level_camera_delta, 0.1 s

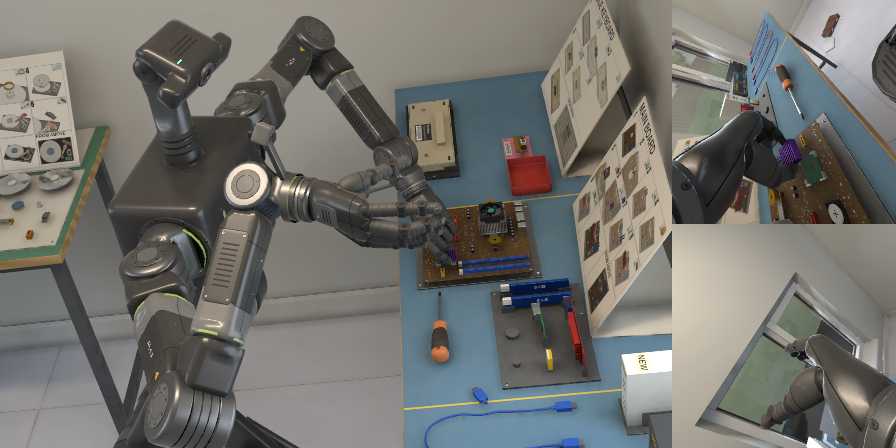R -22 783 1127, 97 -1 26, 26 5 -96, 96, tips 15 -12 123, 21 106 124, 4 106 125, -13 107 122, -28 104 102. L 5 1375 1735, 42 91 3, -7 0 100, 19, tips 15 -24 124, 15 -70 125, 6 -45 63, -10 -42 56, -22 -41 51. Base. Camera 1435, -10 59 80, 99 16 0

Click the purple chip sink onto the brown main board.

R500500500 L498504517500507500485t500492498i501509498m500500500r500500500l501501501 B500500500
